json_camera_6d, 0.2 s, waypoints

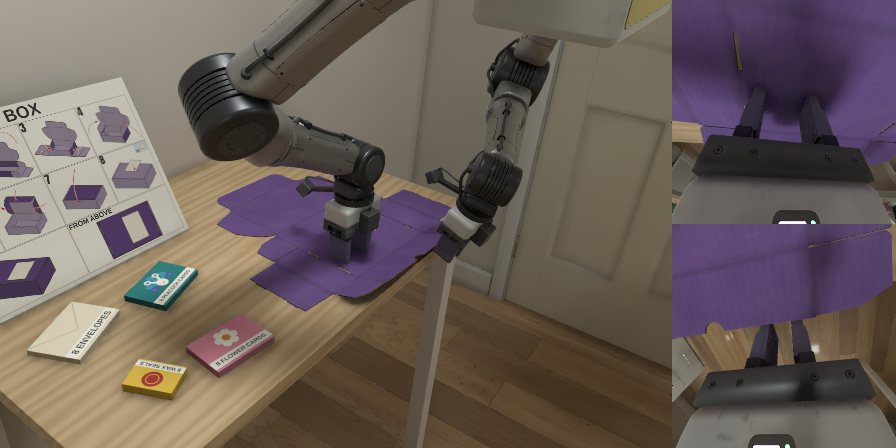R 208 46 1117, -30 69 66, 64 -37 68, 20. L 26 45 1102, -5 86 51, 66 -35 66, 45. Base. Camera 1408, 5 -86 -51
{"right": {"position": [0.208, 0.046, 1.117], "rotation": [-0.709, -0.623, 0.329, 0.636, -0.366, 0.679], "gripper": 0.020}, "left": {"position": [0.026, 0.045, 1.102], "rotation": [-0.751, -0.367, 0.549, 0.658, -0.355, 0.664], "gripper": 0.045}, "base": [0.000, 0.000, 0.000]}

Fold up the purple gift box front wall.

{"right": {"position": [0.199, 0.025, 1.114], "rotation": [-0.706, -0.628, 0.328, 0.639, -0.365, 0.677], "gripper": 0.020}, "left": {"position": [0.029, 0.050, 1.102], "rotation": [-0.751, -0.363, 0.552, 0.659, -0.355, 0.663], "gripper": 0.045}, "base": [0.000, 0.000, 0.000]}
